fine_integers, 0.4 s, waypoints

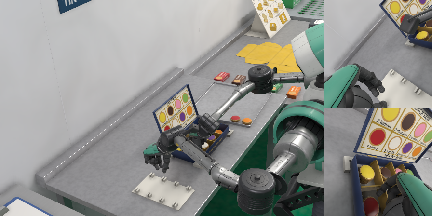R 487 108 31, 0 0 -100, 77 -64 0, 28, tips 15 18 124, 15 77 125, 6 45 66, -10 41 59, -22 41 53. L 486 359 130, 0 -1 -100, -93 36 -1, 14, tips 15 -32 124, 23 -62 126, 7 -61 125, -10 -40 66, -21 -39 59. Base. Camera -230 1365 1089, 49 -71 -50, -84 -53 -7
48663,10765,3065,-28430,-13298,18,2789,1540,1790,12415,1516,7700,12531,628,4456,6637,-978,4142,5882,-2156,4076,5346,48575,35944,13004,17786,-25869,121,1427,1510,-3235,12439,2334,-6179,12568,661,-6145,12541,-969,-4043,6573,-2113,-3946,5937,0,0,0

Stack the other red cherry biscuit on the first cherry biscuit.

48607,9582,5634,-28469,-13261,36,3174,1539,1382,12415,1516,7955,12531,628,4357,7096,-977,4042,6342,-2159,4077,5603,48544,35856,12952,17809,-25836,43,1408,1524,-3242,12440,2333,-6138,12578,663,-6150,12539,-972,-4038,6558,-2089,-3949,5941,-4,61,4
